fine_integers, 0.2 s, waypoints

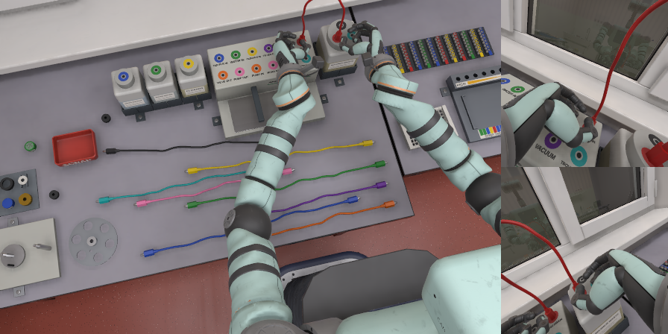R 677 -83 895, 65 61 -44, 67 -74 -3, 6, tips 15 26 91, 15 53 92, 5 37 62. L 715 7 850, 57 -70 -44, -76 -64 4, 5, tips 15 -27 91, 15 -52 92, 5 -37 62. Base. Camera 187 246 1801, 25 -6 -97, -22 -98 0
67744,-8295,89542,-22206,-8287,-13599,589,1465,2626,9093,1476,5271,9154,534,3678,6198,71477,731,84999,21172,-9535,13006,521,1469,-2662,9068,1479,-5198,9200,543,-3688,6220,0,0,0

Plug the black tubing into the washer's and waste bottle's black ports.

64487,-9864,90622,-22206,-8294,-13609,567,1473,2634,9094,1474,5250,9176,532,3659,6201,68316,2509,86158,21154,-9550,13000,545,1457,-2683,9076,1475,-5239,9185,539,-3648,6215,-1,3,-2
